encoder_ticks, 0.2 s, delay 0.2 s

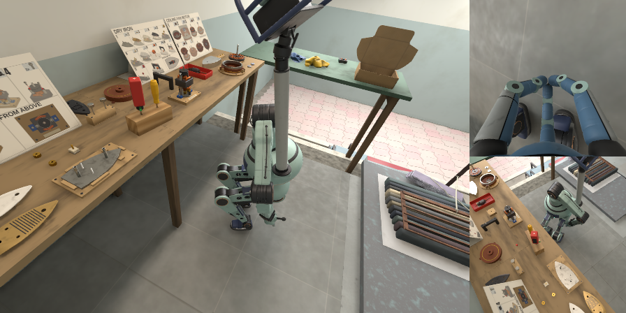R joints -80 118 87 118 4 -84, -198 106 113, -35 -37 -86, 57 64 -51, 4, tips 0 -10 147, 9 5 147, -9 5 147. Torso joints 17. Base. Camera 193 950 1412, -7 -75 -66, -99 0 10
1133,3389,3038,3395,2094,1092,4,0,-10,147,9,5,147,-9,5,147,17,0,0,2048

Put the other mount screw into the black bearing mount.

1143,3381,3040,3328,2087,1149,3,0,-9,147,8,5,147,-8,4,146,17,0,0,2048
